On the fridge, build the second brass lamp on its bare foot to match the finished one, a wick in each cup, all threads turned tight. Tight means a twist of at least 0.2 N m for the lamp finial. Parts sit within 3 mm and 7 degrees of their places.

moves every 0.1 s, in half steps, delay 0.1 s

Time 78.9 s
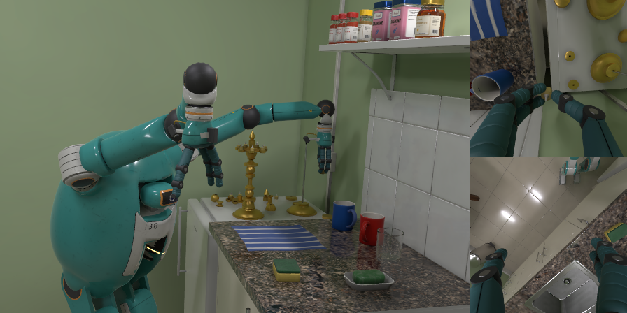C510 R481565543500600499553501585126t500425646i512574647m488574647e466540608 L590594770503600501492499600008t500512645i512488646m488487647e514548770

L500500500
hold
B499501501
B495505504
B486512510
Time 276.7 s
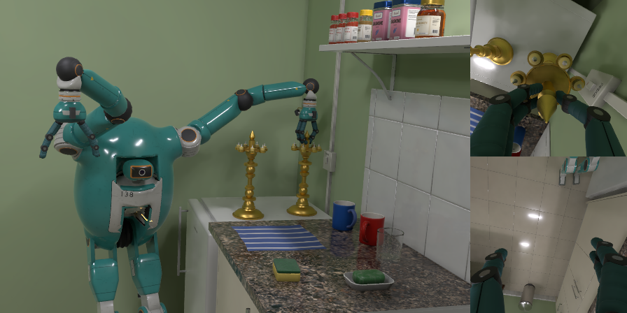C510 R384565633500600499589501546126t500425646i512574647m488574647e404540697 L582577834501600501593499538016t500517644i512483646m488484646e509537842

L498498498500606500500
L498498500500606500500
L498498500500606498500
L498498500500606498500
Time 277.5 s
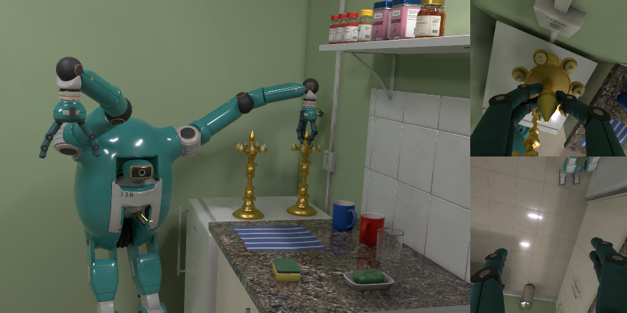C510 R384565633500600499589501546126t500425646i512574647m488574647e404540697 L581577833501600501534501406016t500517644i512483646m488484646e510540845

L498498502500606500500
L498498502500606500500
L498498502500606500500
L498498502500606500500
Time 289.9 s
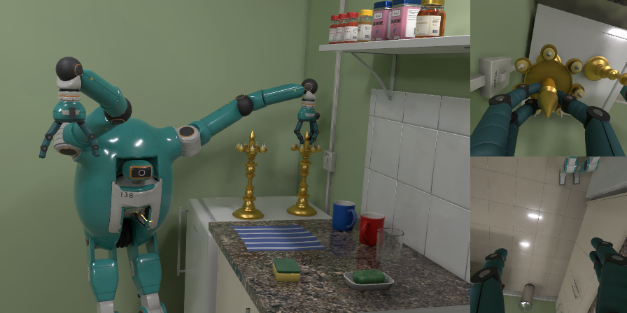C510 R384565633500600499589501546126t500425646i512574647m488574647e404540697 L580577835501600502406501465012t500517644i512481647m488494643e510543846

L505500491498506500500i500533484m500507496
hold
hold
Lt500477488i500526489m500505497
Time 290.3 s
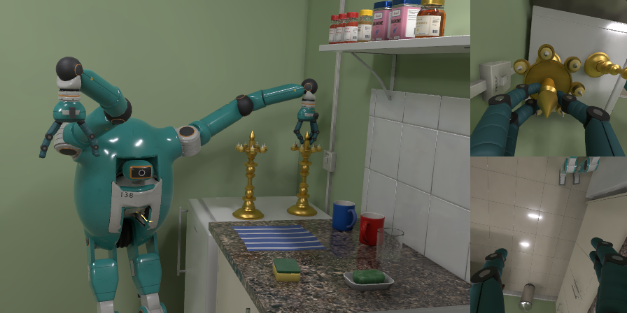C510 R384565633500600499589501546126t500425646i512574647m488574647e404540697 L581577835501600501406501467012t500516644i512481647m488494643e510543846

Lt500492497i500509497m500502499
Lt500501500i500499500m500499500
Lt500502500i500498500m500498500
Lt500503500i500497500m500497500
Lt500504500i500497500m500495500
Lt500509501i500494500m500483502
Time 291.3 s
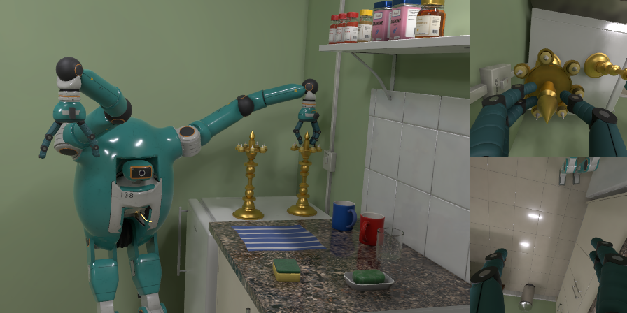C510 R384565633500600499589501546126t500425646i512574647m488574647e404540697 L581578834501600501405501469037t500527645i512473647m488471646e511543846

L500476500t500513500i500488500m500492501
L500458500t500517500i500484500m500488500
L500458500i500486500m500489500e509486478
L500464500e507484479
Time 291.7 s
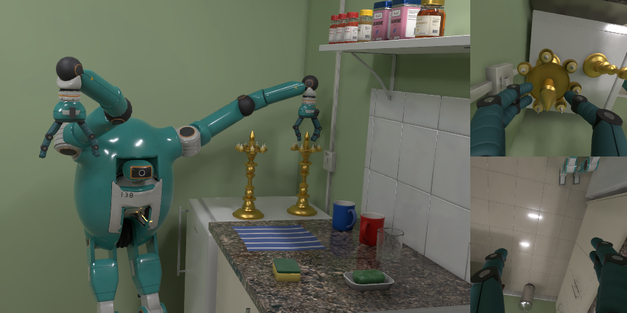C510 R384565633500600499589501546126t500425646i512574647m488574647e404540697 L581571834501600500405501468060t500539646i512462647m488462647e513541842

L500464500e508488476
L500466500e510490474
L498468500e503484471
L481464493e480468491
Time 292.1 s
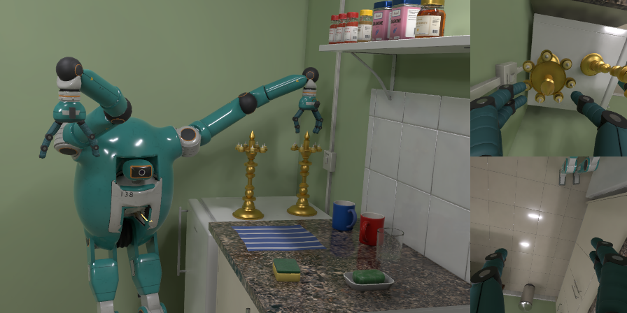C510 R384565633500600499589501546126t500425646i512574647m488574647e404540697 L581563834501600501405501468069t500544645i512457646m488458646e514538837

L453460485e453458520
L428466481
L418484479
L413492478
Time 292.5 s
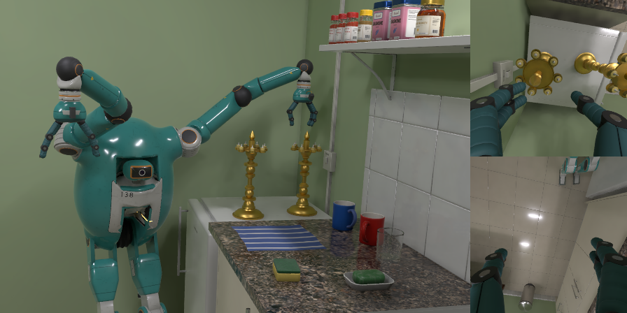C510 R384565633500600499589501546126t500425646i512574647m488574647e404540697 L569556831501600501405501468070t500544645i512457646m488458646e501530845

L413496478
L426496482e447496537
L445496487e475514532
L470496491e493518521
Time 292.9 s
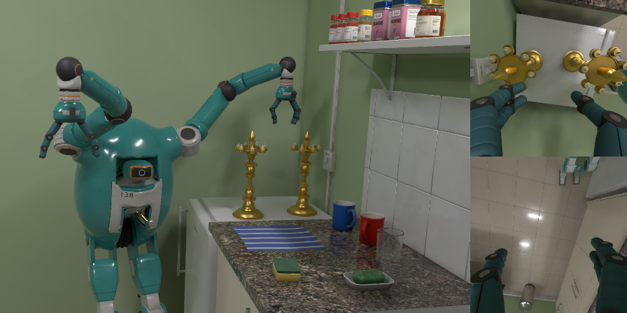C510 R384565633500600499589501546126t500425646i512574647m488574647e404540697 L552555826501600501405501468070t500544645i512457646m488458646e490529854

L489498498e501508508
hold
hold
hold
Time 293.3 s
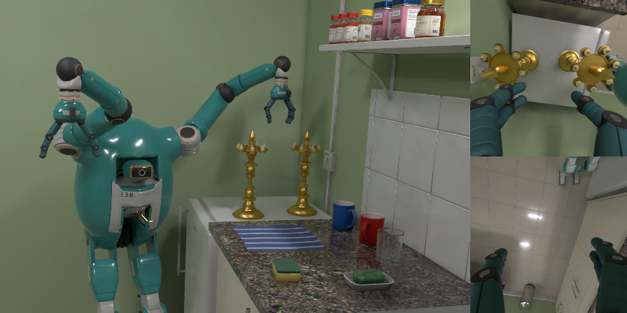C510 R384565633500600499589501546126t500425646i512574647m488574647e404540697 L550555826501600500405501468070t500544645i512457646m488458646e490530855

hold
hold
hold
hold
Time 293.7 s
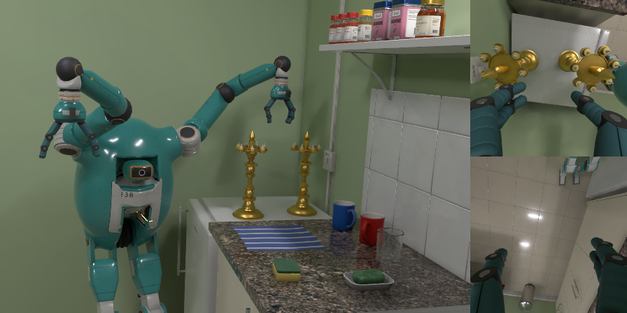C510 R384565633500600499589501546126t500425646i512574647m488574647e404540697 L550555826501600500405501468070t500544645i512457646m488458646e490530855

hold
hold
hold
hold
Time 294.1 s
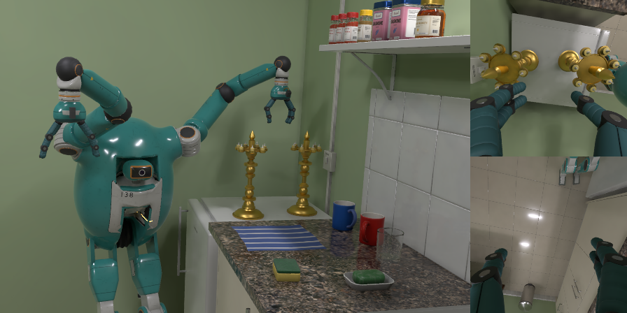C510 R384565633500600499589501546126t500425646i512574647m488574647e404540697 L550555826501600500405501468070t500544645i512457646m488458646e490530855

done
